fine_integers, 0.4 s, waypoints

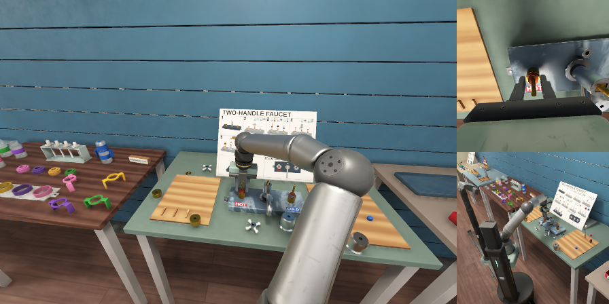R 439 -325 77, 2 1 -100, -71 -70 -2, 31. Base. Camera 4 94 594, 68 -54 -49, -62 -79 0
43918,-32458,7684,-28880,12068,-186,3101,0,0,0

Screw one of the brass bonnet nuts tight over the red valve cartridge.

44538,-31797,14045,-29039,11683,-211,3101,1,-1,-3
